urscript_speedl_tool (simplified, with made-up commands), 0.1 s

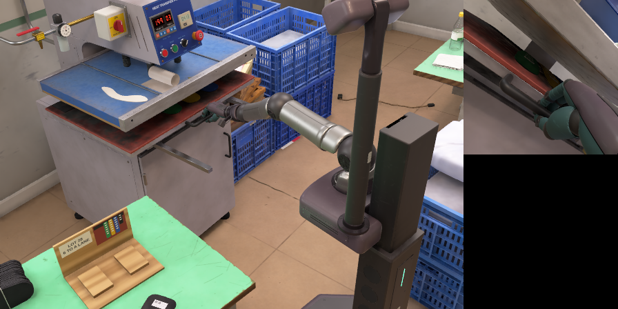R -166 1191 1947, -44 82 37, -63 -58 52, 0, tips 16 49 121, 22 60 126, 4 54 126, -13 61 122, -28 69 110. Base. Camera 1296, -3 58 82, 100 5 0

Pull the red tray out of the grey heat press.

speedl(in_tool([-0.005, -0.194, -0.138, 0.00, 0.00, 0.00]), a=5)
rq_move(255)
set_thumb([0.000, 0.000, 0.000])
set_index([0.000, 0.000, 0.000])
set_middle([0.000, 0.000, 0.000])
set_ring([0.000, 0.000, 0.000])
set_little([0.000, 0.000, 0.000])
set_base([0.000, 0.000, 0.00])
